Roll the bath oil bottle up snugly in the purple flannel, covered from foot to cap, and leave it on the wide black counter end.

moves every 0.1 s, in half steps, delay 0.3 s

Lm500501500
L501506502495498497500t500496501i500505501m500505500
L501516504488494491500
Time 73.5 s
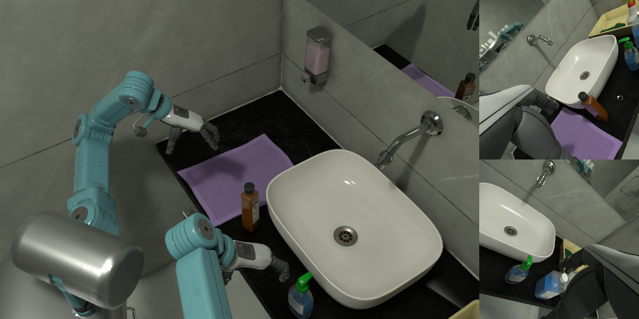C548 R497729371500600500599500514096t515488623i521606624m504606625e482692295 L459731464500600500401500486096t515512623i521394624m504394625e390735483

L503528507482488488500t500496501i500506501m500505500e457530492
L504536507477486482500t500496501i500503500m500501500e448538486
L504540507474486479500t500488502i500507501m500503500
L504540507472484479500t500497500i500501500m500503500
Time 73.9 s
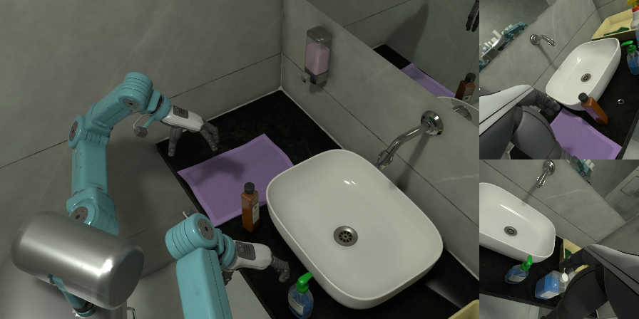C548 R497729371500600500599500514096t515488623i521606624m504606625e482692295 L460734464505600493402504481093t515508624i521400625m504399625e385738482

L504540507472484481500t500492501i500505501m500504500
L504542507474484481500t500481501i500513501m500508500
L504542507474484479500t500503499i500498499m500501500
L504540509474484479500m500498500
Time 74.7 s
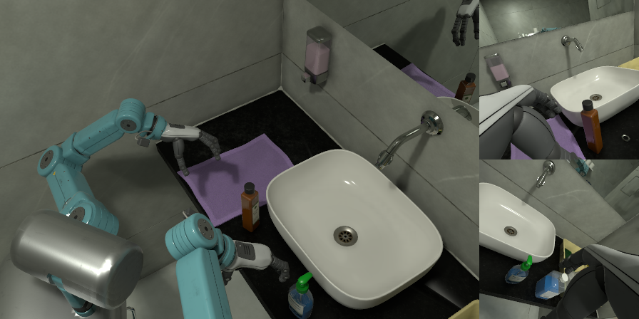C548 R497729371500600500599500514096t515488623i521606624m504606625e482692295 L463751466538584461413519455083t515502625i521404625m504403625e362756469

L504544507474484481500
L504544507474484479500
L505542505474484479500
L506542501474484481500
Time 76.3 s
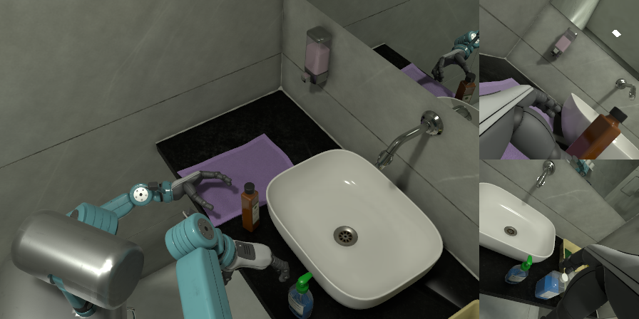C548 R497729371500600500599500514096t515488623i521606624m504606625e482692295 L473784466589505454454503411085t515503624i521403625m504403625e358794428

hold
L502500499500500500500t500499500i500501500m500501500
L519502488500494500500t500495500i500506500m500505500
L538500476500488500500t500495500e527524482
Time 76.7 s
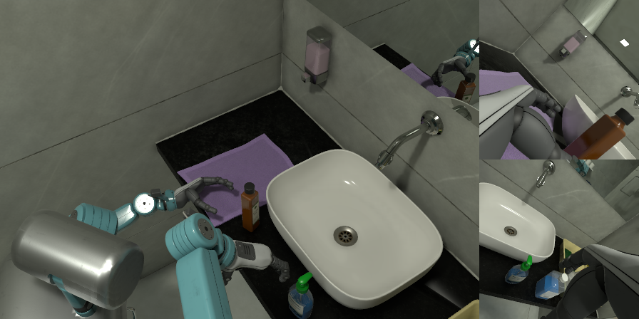C548 R497729371500600500599500514096t515488623i521606624m504606625e482692295 L474786465590500456456500410085t515503624i521403625m504403625e360796425

L551498467500484498500t500495500i500505500m500505500e567556436
L557498468500482500500t500495500i500506500m500505500e594566407
L553498474500488502500t500495500i500506500m500505500e588548424
L548498480500494500500t500495500i500506500m500505500e565528460
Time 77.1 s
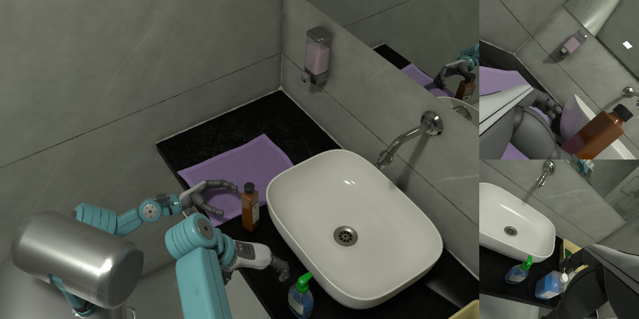C548 R497729371500600500599500514096t515488623i521606624m504606625e482692295 L481786461593499463463500407075t516498624i521409625m504408625e367802420

L540500487t500495500i500506500m500505500e542516487
L533502489t500496500i500505500m500505500e530510495
L518500494t500496500i500505500m500505500e517506496
L505500497t500496500i500505500m500505500e507502497
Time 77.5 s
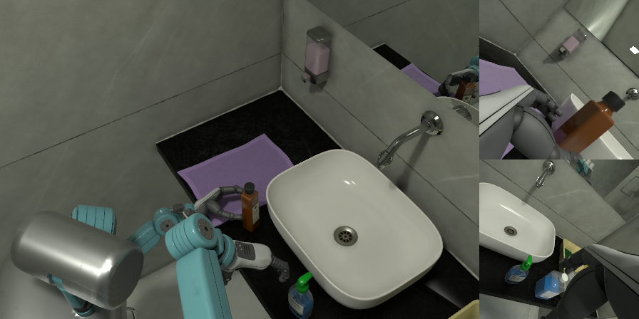C548 R497729371500600500599500514096t515488623i521606624m504606625e482692295 L492786457595499469469500405062t516492624i521416625m504414625e382809409

L500500500t500496500i500505500m500505500
Lt500496500i500505500m500505500
Lt500496500i500505500m500505500
Lt500496500i500505500m500505500
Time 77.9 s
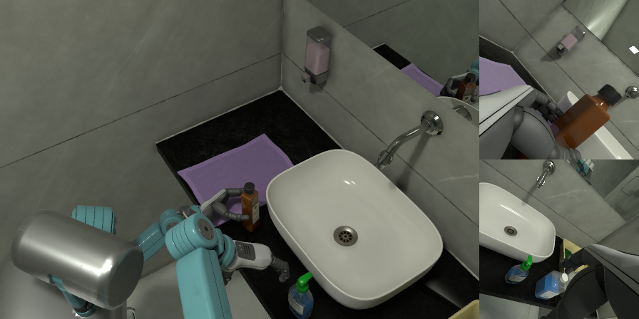C548 R497729371500600500599500514096t515488623i521606624m504606625e482692295 L494786456595499469469500405049t516487624i521423625m504421625e384810409

Lt500496500i500505500m500505500
Lt499500500i500505500m500505500
Li500499500m500505500
Lt500494499i500503499m500501499
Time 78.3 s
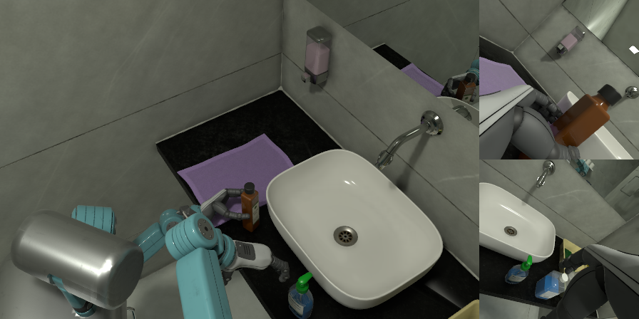C548 R497729370500600500599500514096t515488623i521606624m504606625e482692295 L494786456595499469469500405041t516484624i521428625m504427625e384810409

Lt501480496i500511497m500504498
Lt502469492i499518495m500508497
Lt503467491i499520494m500510497
Lt503467491i499521494m500511497
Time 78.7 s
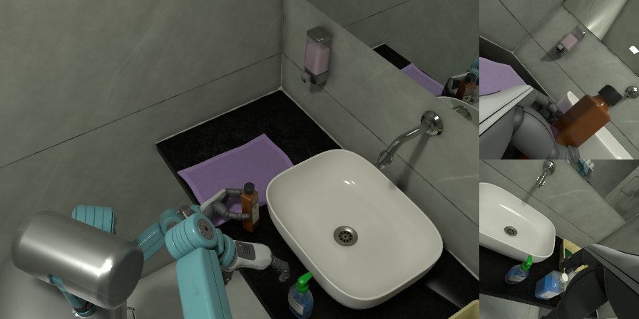C548 R497729370500600500599500514096t515488623i521606624m504606625e482692295 L494786456595499469469500405038t515483624i521430625m504429625e384810409

Li500521494
Lt503467490
L500498500e500500502
L500480500501500502500e502500511
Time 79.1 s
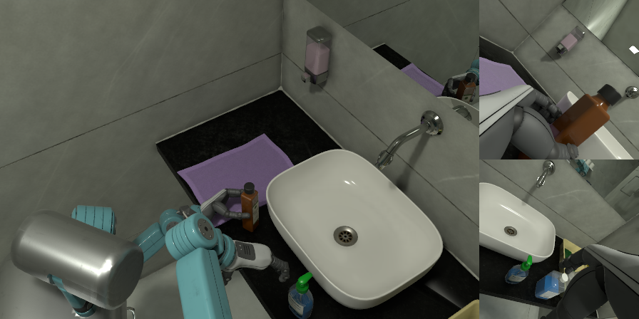C548 R497729370500600500599500514096t515488623i521606624m504606625e482692295 L494786456595499469469500405036t515481624i521431625m504430625e384810409

L500460500504502501500e503500523
L500446500510506502500e496496551
L500448500515512506500e488490575
L500460500515512506500e488486569
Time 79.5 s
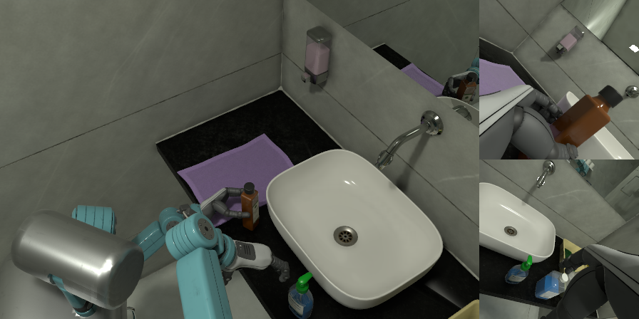C548 R497729371500600500599500514096t515488623i521606624m504606625e482692295 L494782456595501468468501405036t514481624i522431625m504430625e384810411

L500472500512508503500e492488550
L500486500506504501500t506467490e496494526
Le500498508
L500498500
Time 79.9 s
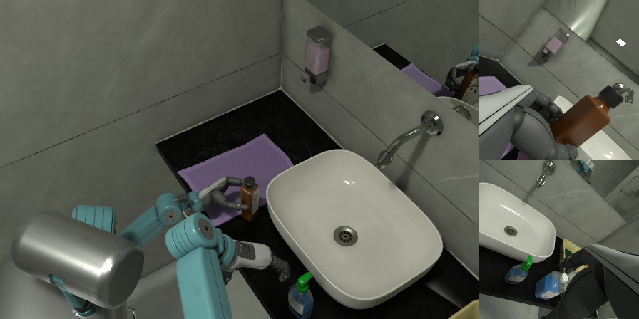C548 R497729371500600500599500514096t515488623i521606624m504606625e482692295 L494774456592508462461509408036t514481624i522431625m504430625e382808424

hold
hold
B502499505
B506498514
B511497524
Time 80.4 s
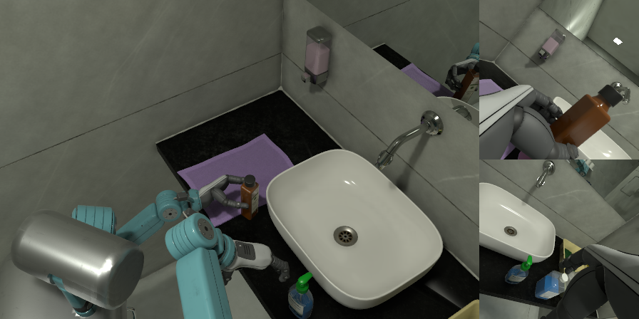C548 R497729371500600500599500514096t515488623i521606624m504606625e482692295 L494774456592508461461509409036t515482624i522431625m504430625e382808425

B515496533
B519495542
B523494550
B526493557
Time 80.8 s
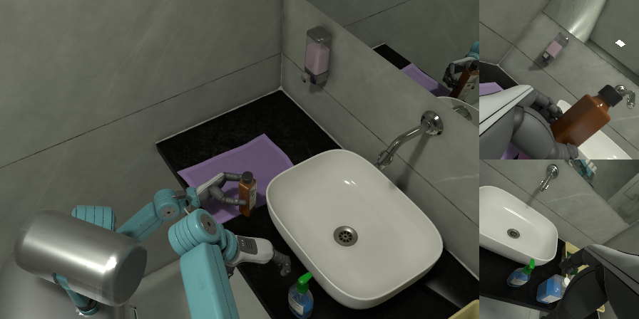C548 R499729376500600500598500520096t515488623i521606624m504606625e490692301 L491774461594508466466509407036t515482624i522431625m504430625e381808424

B529493564
B531493569
B533492572
B534492575
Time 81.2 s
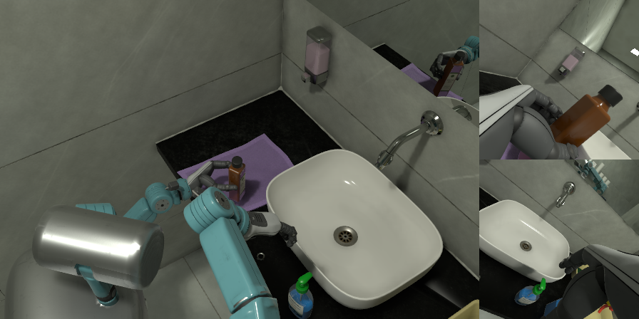C548 R503729394500600500593500535096t515488623i521606624m504606625e508692320 L482774477598508482481509402036t515482624i522431625m504430625e379808422

B535492577
Lt506466490 B535492578
B535492577
B534492574
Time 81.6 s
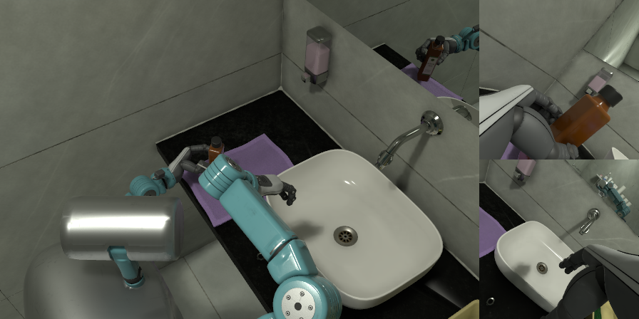C548 R504729419500600500583500556096t515488623i521606624m504606625e526692349 L464774495600508505504509401036t515482624i522431625m504430625e376808419

B532492571
B530493567
B528494561
B525494554
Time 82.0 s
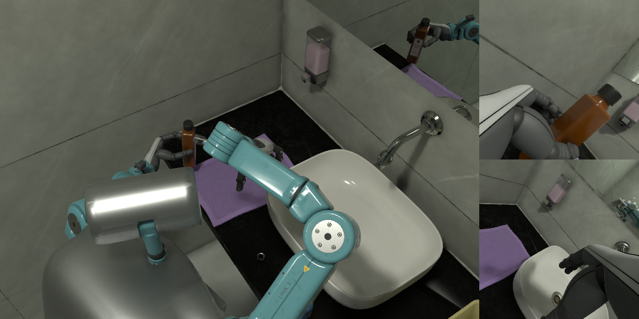C548 R499729446500600500567500574096t515488623i521606624m504606625e536692382 L442774510595508528528509404035t516482625i522431625m504431625e375808414

B521494547
B517495538
B513497529
B509498520
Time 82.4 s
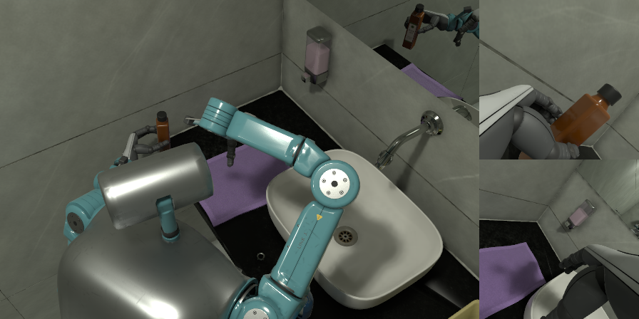C548 R490729465500600500553500585096t515488623i521606624m504606625e539692408 L423774517589508546545509411035t516482625i522431625m504431625e375808411

B504498511
hold
hold
hold
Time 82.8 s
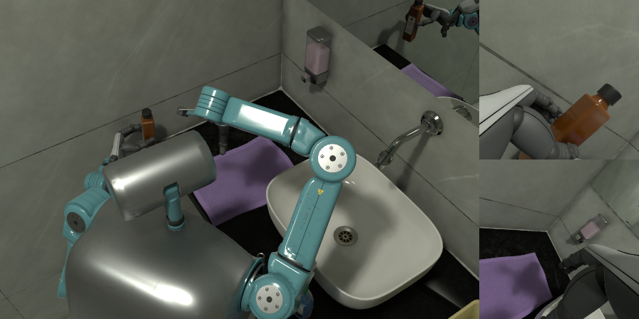C548 R485729473500600500545500589096t515488623i521606624m504606625e539692417 L414774520585508553552509415035t516482625i522431625m504431625e375808410

hold
hold
R507502497t500502501i500498501m500497500 L513498497502506509500
R514506495t500508501i500492501m500492500 L528496494505512515500
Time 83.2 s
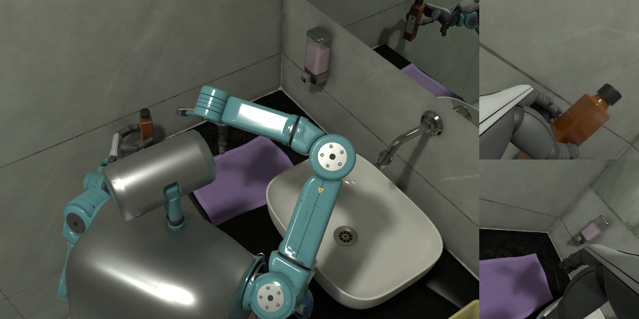C548 R485729472500600500545500589096t515488623i521606624m504606625e539692417 L414774519584508553552509415035t516482625i522431625m504431625e375808410

R518510494500502500500t500511501i500489501m500488500 L541494491507518522500
R520512494t500512500i500488500m500488500 L549494491508520527500
R522512493500502500500t500512500i500489500m500488500 L551494492508522529500
R527514492500502500500t500512500i500489500m500488500 L551494492508522529500
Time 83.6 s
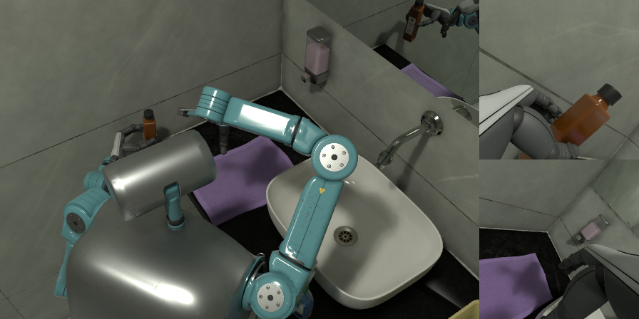C548 R487730472500600500545500589091t515494624i521599626m504601625e541693416 L418774518587514548546515413035t516482625i522431625m504431625e370806413

R529516490500502500500t500514500i500488500m500488500 L552494490507522530500
R531516491500502500500t500512500i500489500m500488500 L552494490507522530500
R533516491500502500500t499500500i500500499m500499500 L552494490508522529500
R533518491500502500500t500509499i500494499m500497499 L552494490508522529500
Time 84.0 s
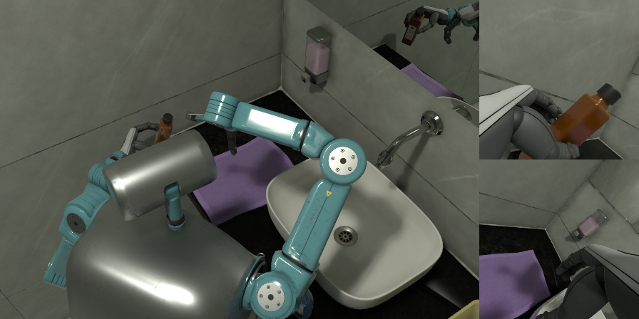C548 R492733470500600500547500588061t515509624i521584626m504585625e546695414 L429773516589530535527528408035t516482625i522431625m504431625e363802422

R531518489500502500500t501500500i500497500m500497500 L554494490508522529500
R531516489500504500500t500504500i500496500m500495500 L554492490508524529500
R533516491t500501500m500500501 L552492490508524529500t503466489i498521493
R533518491t501517497i500490499m500496499 L552494490508522529500
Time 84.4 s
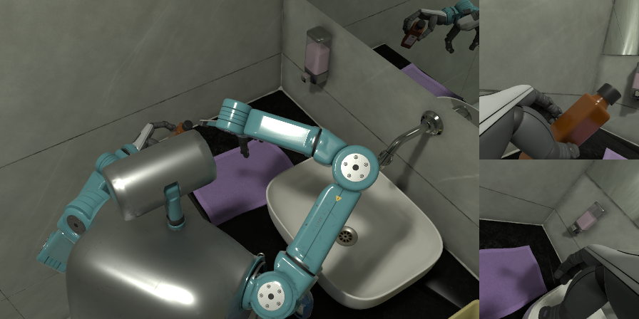C548 R499737468500600500548500588044t515518624i521576625m504578625e553697411 L440773513585548523505537407035t517482625i522431625m504431625e358797436

R531518489498502500500t500501500i500499500m500498500 L554494488508522529500
R531516489500504500500t500506499i500496499m500496499 L554494488510522529500
R533516491t499493501i500503500m500500501 L554496490510522529500
R533518491500502500500i500502501 L554498490508522529500
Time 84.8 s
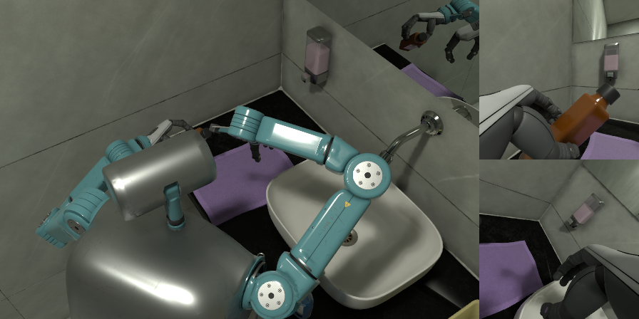C548 R506740466500600500549500587030t516527623i521570625m504573625e558700408 L452773511576564513481540410035t516482625i520431625m504431625e358790452

R531518491t500495501m500501500 L552498490508522529500
R531516491500502500500 L550502489508522529500
R531516489500504500500 L550506487508522529500
R533518489 L550510489510522529500
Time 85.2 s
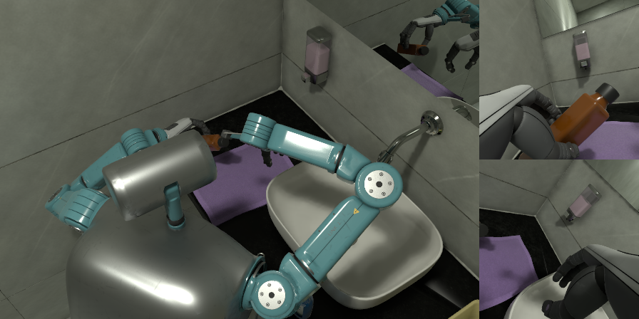C548 R513744464500600500551500586036t515522624i521572625m504573626e564704404 L463773509561579506458539418035t517481625i520431625m504431625e366784467

R531516491 L550516489510522529500t502466489m501509497
R529516490500502500500 L548520489508522529500
R527514492 L545524490508522529500
R524512493500502500500e511502480 L544526490508522529500
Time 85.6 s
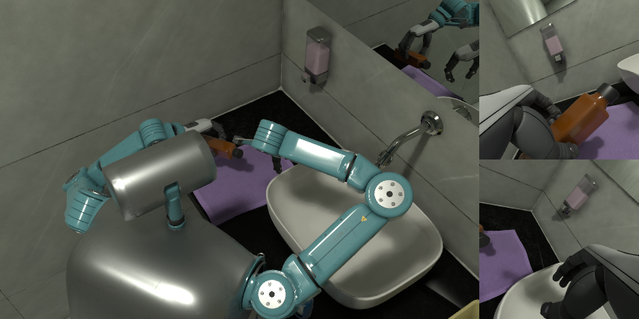C548 R520748462500600500553500585037t515521624i521573626m504573625e568707400 L473776506543590503438532429035t517481625i520431625m504431625e378780477

R522510495e508500481 L544528490508522529500
R518508494500502500500e509508488 L542526489508520527500
R514508495 L535522492507516522500
R511506496 L526516494505512515500t501467489
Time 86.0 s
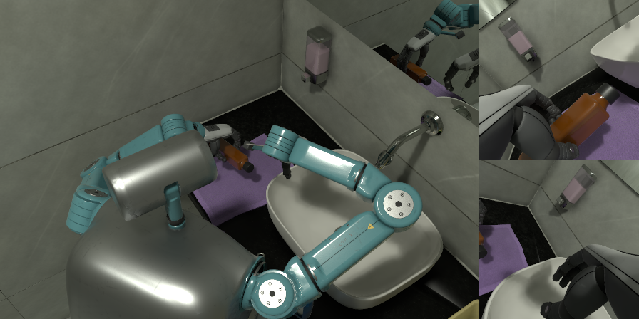C548 R525751461500600500554500584037t515521624i521573626m504573625e571708395 L482782504523597502421520442035t516481625i520431625m504431625e390776482

R507504497 L513508497502508509500
hold
hold
hold
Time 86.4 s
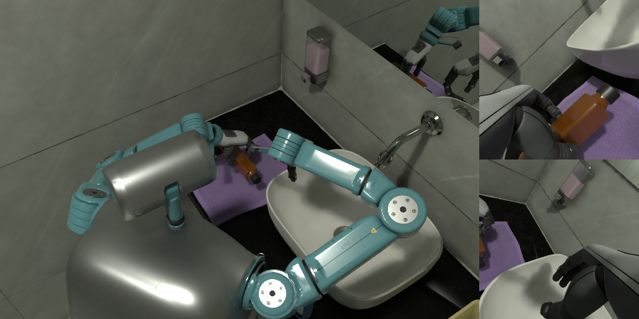C548 R528752460500600500555500584037t515521624i521573626m504573625e573710394 L488787502509600504413510452035t516481624i520431625m504431625e398774484

hold
L500518500500498500500
L498538501
L498546501
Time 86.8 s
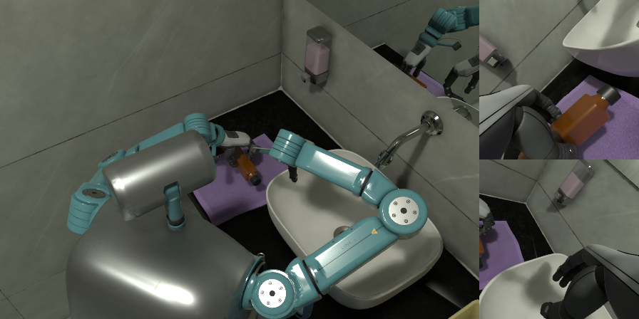C548 R528752460500600500555500584037t515521624i521573626m504573625e573710394 L488787503508600504413509452035t515481624i520431625m505431625e398774484

L498540501
L498532500
L500524500
L500512500
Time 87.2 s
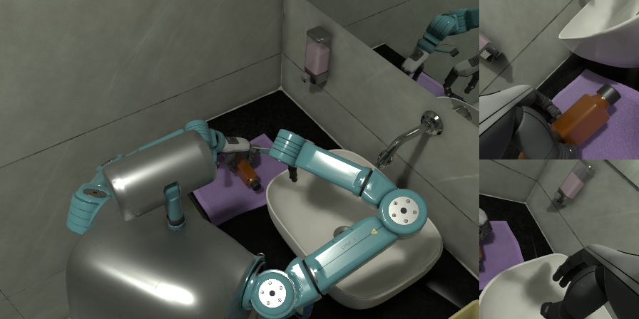C548 R528752460500600500555500584037t515521624i521573626m504573625e573710394 L488796503508600504413509452035t515481624i520431625m505431625e396778482

hold
L500498500
hold
R496500499 L500500500t501474493i500516495m500507498
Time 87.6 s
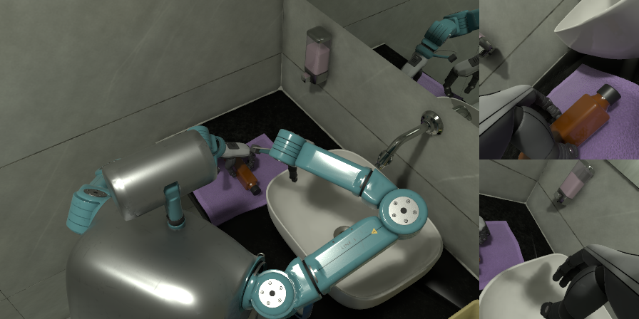C548 R528752460500600500555500584037t515521624i521573626m504573625e573710394 L488800503508600504413509452035t515481624i520431625m505431625e395780481

R479506503 Lt500491499i500505499m500502500
R457514506 Lt500501500i500499500m500499500
R436522510 Lt500501500i500499500
R423526511 Lt500501500i500498500m500498500
R417530513 L500500500500498500500t500502500i500498500m500498500
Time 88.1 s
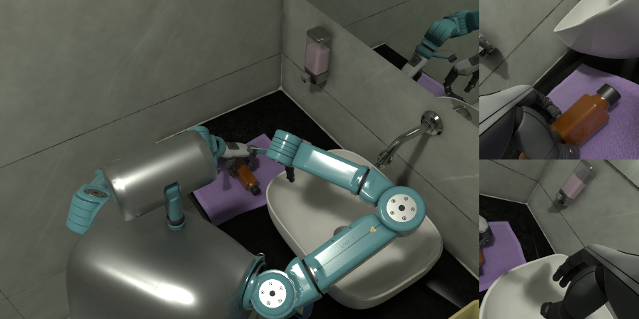C548 R524754460500600500555500584037t515521624i521573626m504573625e571710398 L488800503508600504413509452037t515483624i520431625m504430625e395780481

R417530513 L500496500t500505500i500494500m500494500
R417530513e436494563 L499478498500500500500t500507500i500490500m500490500
R415530513 L497458497t500505500i501491500
R415530513 L489446495t500502500
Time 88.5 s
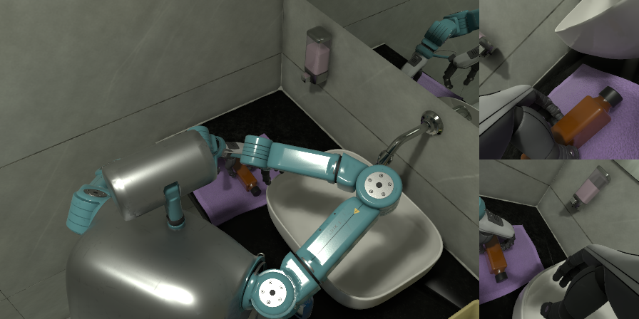C548 R507760463500600500555500584037t515521624i521573626m504573625e560709412 L488800503508600505413509451043t515485624i520427625m504426625e396780481

R417534511500498500500 L476442488500502502500
R421540512 L450454478497504503500t500499500
R427548512 L426470472497506505500
R434558511 L411496485496506507500
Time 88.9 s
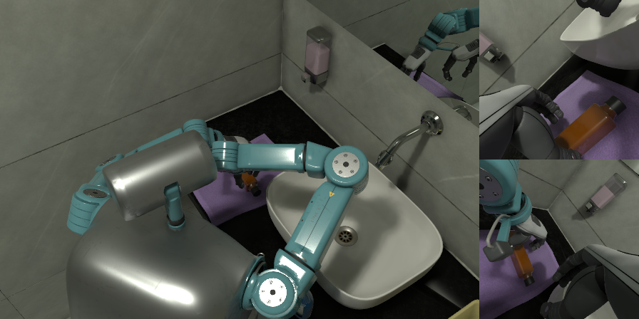C548 R489767466500600500554500584037t515521624i521573626m504573625e545709425 L485789502508600505413509452056t515490624i521418625m504418625e396776484

R442566509e448558539 L408516499496506507500
R451570507e457576535 L408526507496506507500
R462570505e467582527 L413528510497506505500
R472558504e477574517 L430524508497506505500
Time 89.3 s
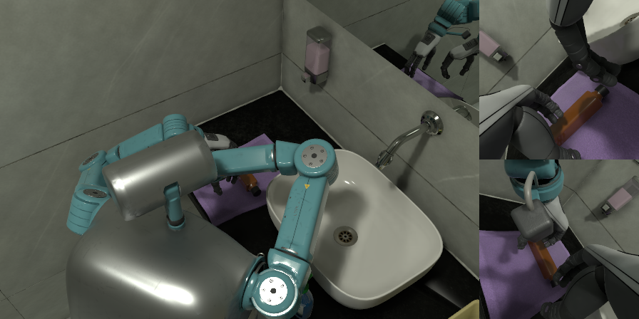C548 R474779468500600500554500584037t515521624i521573626m504573625e531717434 L467787498504600502411504455056t515489624i521418625m504418625e380773482

R481544504e485562511 L449518507
R491524502e493536504 L472510504e470484489
L489504502
R500500500
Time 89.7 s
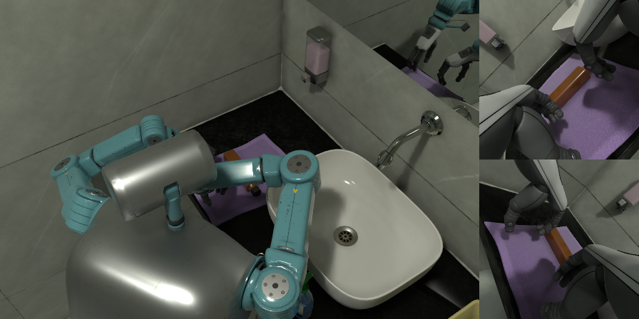C548 R468791469500600500554500584037t515521624i521573626m504573625e526732438 L452792500501600500409501459056t515489624i521418625m504418625e364770476

hold
R500502500 L502504500t500497500i500503500m500503500
R500514498e502522500 L500516500t500495500i500505500m500505500
R502528499e504542499 L500528498t500495500i500505500m500505500
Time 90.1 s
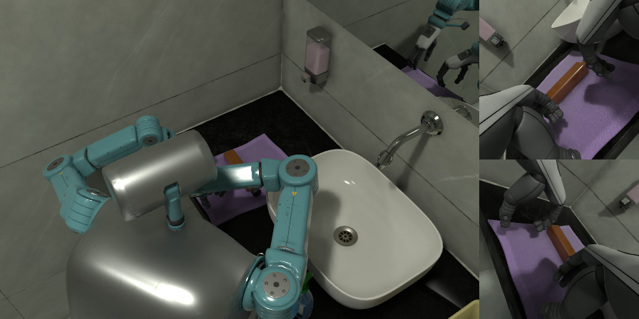C548 R467792469500600500554500584037t515521624i521573626m504573625e526734438 L451792500500600500409500459056t515489624i521418625m504418625e363769475

R502536500e502542499 L502536500t500496500i500505500m500505500
R502536500e500538498 L502536499t500496500i500505500m500505500
R500532500e501538496 L500532498t500496500
R502526500e501534496 L500526500
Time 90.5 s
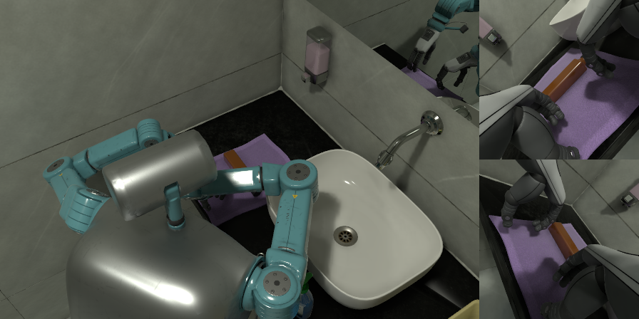C548 R468797469500600500554500584037t515521624i521573626m504573625e526741438 L451797500500600500409500459045t515484624i521423625m504424625e362771474

R500520500e501528496 L500520500t501487498i500508499m500505499
R500518500e501524496 L500518500t500498500i500501500m500501500
R500510500e500514498 L500510500t500502500i500498500m500499500
hold
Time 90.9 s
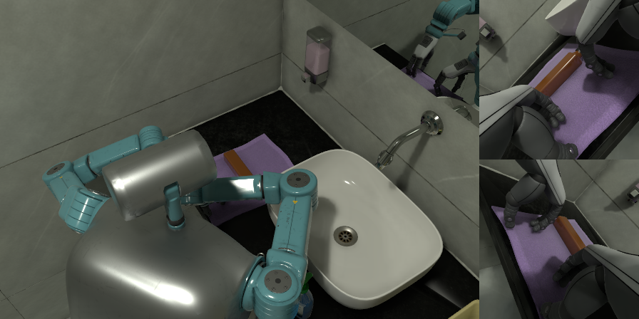C548 R468803469500600500554500584037t515521624i521573626m504573625e526748437 L451803500500600500409500459034t515477624i521429625m504428625e361773472

Lt500505500m500498500
Lt500504501i500498501m500498501
Rt500504500i500497500m500498501 Lt500500501i500501501m500501501
R501506502t500506500i500495500m500496500 L501506502t500497500i500504500m500504500
R503508505i500494500m500495500 L503510503t500495500i500506500m500505500
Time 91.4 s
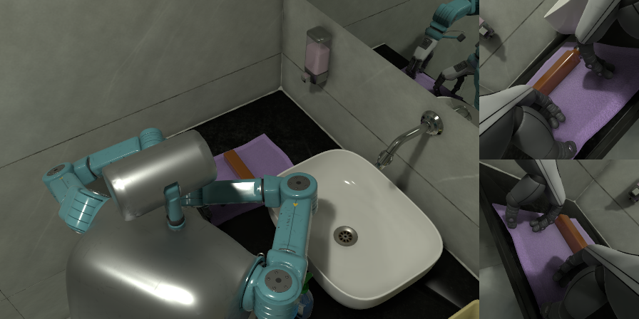C548 R468804469500600500554500584037t515521624i521572625m504573625e526749437 L451804500500600500409501459035t515478624i521428625m504428625e361773472

R503508505t500505500i500494500m500495500 L503510503i500506500m500505500
R503508505t500505500i500494500m500495500 L503508503t500496500i500505500m500505500
Ri500494500m500495500 L503510503t500496500i500506500m500505500
R503508503t500505500i500493500m500495500 L503510503t500496500i500506500m500505500
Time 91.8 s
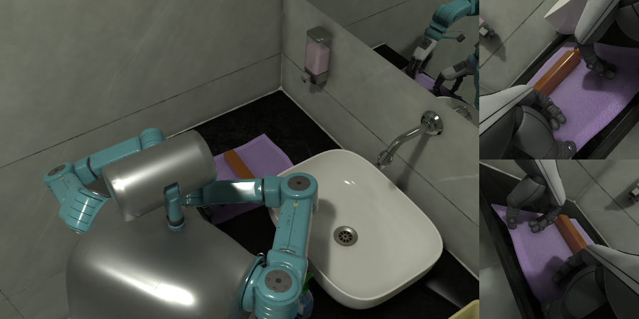C548 R468804470500600501554500584028t515525624i521568626m504568625e527749437 L452804500501600501409501459027t515475624i521433626m504433625e362774472

R503508505t500505500i500493499m500495500 L504510501t500495500i500506500m500505500
R503508505t500505500i500492499m500495500 L504510501t500495500i500507499m500505500
R501508502t500505500i500493499m500495500 L503510503t500495500i500507499m500505500
R503508503t500506500i500494500m500495500 L503510503t500495500i500506500m500505500
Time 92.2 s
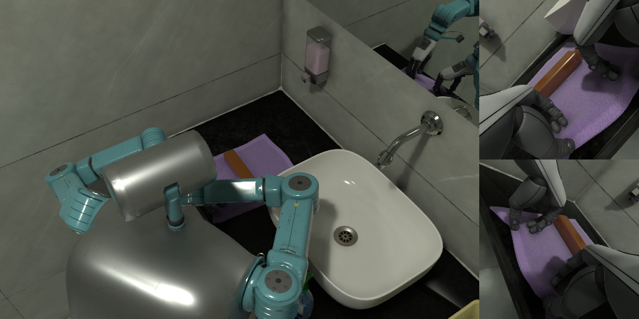C548 R469804471500600501554499584017t515530625i521561626m504562625e527749437 L453804501501600501409501459018t515471624i521439626m504439625e363774473

R503508505t500506500i500494500m500495500 L503510503t500494500i500506500m500505500
R503508505t500506500i500493500m500495500 L503510503t500498500i500506500m500505500
R503510505i500493499m500495500 L503510503i500507499m500505500
R503510505t500503499i500493498m500494500 L503510503t500500499i500507498m500505500
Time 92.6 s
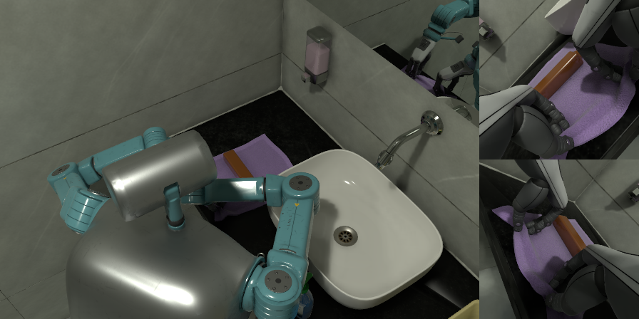C548 R469804472500600500554500584006t515535625i521555626m504557625e527749437 L454804501501600501409501459009t515469625i521445626m505444625e365775473

R503510503m500493499 Lm500506499
R503506503t500508498i500497499m500498499 L501506502t501489497i499505498m500502498
R512488503t502522494i498489496m500495497 L505488503498500501500t502475492i498513494m500505496
R521468507500500502500t504535486i497481491m501491494 L510466509497500503500t504463484i497521489m500509494
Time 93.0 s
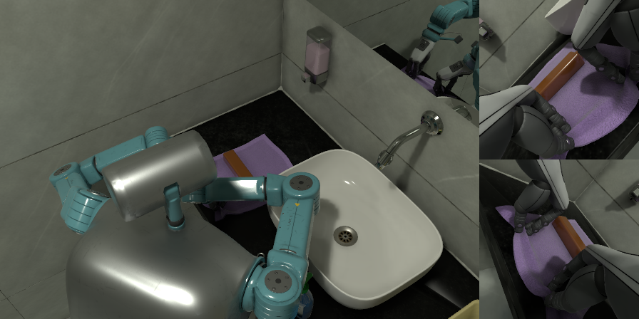C548 R470804472500600500554500584004t515532626i522551626m504552626e528749437 L455804502501600501409501459005t515471625i521451625m505450626e366775474

R525456508t505543478i497473486m501486492 L514452510t505461482i499525487m501511494
R519456505498500501500i497473486 L514454510
R512474503 L507472506t505462481i497525486
Lt505461481i497526486m497511494
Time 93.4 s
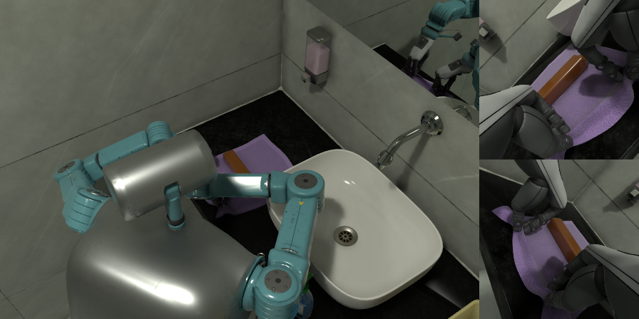C548 R473798474499600500554501584002t515535626i521551626m505553626e532745436 L457798503499600499409499459001t515467625i521451625m505450625e370774477

Rt505542478
R500500500 Lm497512494
hold
Lm499513493
